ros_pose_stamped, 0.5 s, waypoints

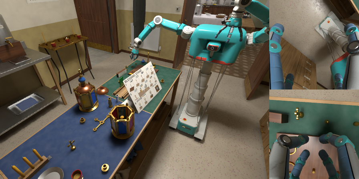R 220 -793 945, 7 -25 -97, -74 64 -22, 30, tips 0 -22 123, 21 0 123, 0 22 123, -21 0 123. L 413 67 1359, 0 0 -100, 0 -100 0, 126, tips 0 73 123, 73 0 123, 0 -73 123, -73 0 123. Base. Camera 1549 9 1645, -69 -41 -60, -51 86 -1
right_pose: {position: {x: 0.2204, y: -0.7928, z: 0.9448}, orientation: {x: 0.407, y: -0.904, z: 0.129, w: 0.018}}
right_gripper: {position: 0.0302}
right_thumb: {thumb_x: 0.0000, thumb_y: -0.0220, thumb_z: 0.1229}
right_index: {index_x: 0.0215, index_y: 0.0000, index_z: 0.1228}
right_middle: {middle_x: 0.0000, middle_y: 0.0215, middle_z: 0.1231}
right_ring: {ring_x: -0.0213, ring_y: 0.0000, ring_z: 0.1228}
left_pose: {position: {x: 0.4133, y: 0.0669, z: 1.3590}, orientation: {x: 1.000, y: 0.000, z: -0.001, w: 0.001}}
left_gripper: {position: 0.1261}
left_thumb: {thumb_x: 0.0000, thumb_y: 0.0727, thumb_z: 0.1231}
left_index: {index_x: 0.0728, index_y: 0.0000, index_z: 0.1231}
left_middle: {middle_x: 0.0000, middle_y: -0.0728, middle_z: 0.1231}
left_ring: {ring_x: -0.0728, ring_y: 0.0000, ring_z: 0.1231}
base: {forward: 0.0000, left: 0.0000, turn_left: 0.000}

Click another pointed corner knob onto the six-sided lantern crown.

right_pose: {position: {x: 0.1855, y: -0.8376, z: 0.8683}, orientation: {x: 0.406, y: -0.904, z: 0.130, w: 0.014}}
right_gripper: {position: 0.0305}
right_thumb: {thumb_x: 0.0000, thumb_y: -0.0221, thumb_z: 0.1229}
right_index: {index_x: 0.0216, index_y: 0.0000, index_z: 0.1229}
right_middle: {middle_x: 0.0000, middle_y: 0.0218, middle_z: 0.1227}
right_ring: {ring_x: -0.0215, ring_y: 0.0000, ring_z: 0.1225}
left_pose: {position: {x: 0.4135, y: 0.0670, z: 1.3589}, orientation: {x: 1.000, y: 0.000, z: -0.002, w: 0.001}}
